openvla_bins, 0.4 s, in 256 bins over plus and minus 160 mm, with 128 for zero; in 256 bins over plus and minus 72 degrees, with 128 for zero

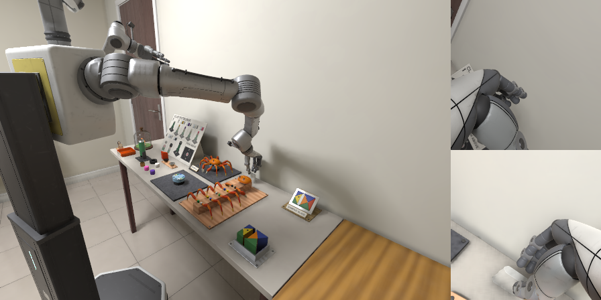R 145 114 1170, -1 94 34, 76 -22 62, 21, tips 16 32 135, 26 69 135, 7 69 135, -11 44 72. L -322 -487 1124, 95 30 7, 7 4 -100, 104, tips 9 10 133, 25 -112 135, 6 -113 135, -11 -113 131. Base. Camera 570, 2 -94 -35

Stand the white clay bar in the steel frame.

129 136 131 128 128 128 20 129 133 128 128 123 128 128 123 128 128 128 128 128 128 128 128 128 128 255 128 128 128 128 128 128 128 128 128 128 128 128 128 128 128
